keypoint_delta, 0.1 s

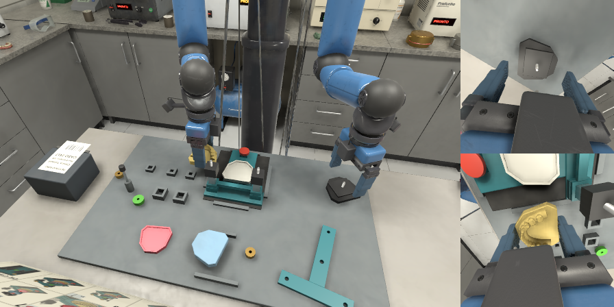R -73 493 526, -1 100 0, -21 -1 -98, 64. L 288 499 448, 0 100 0, -27 0 96, 92. Base. Camera 1445, 0 68 73, 100 1 0

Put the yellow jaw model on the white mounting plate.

R555507494500499491505500509 L500500499 B500500500
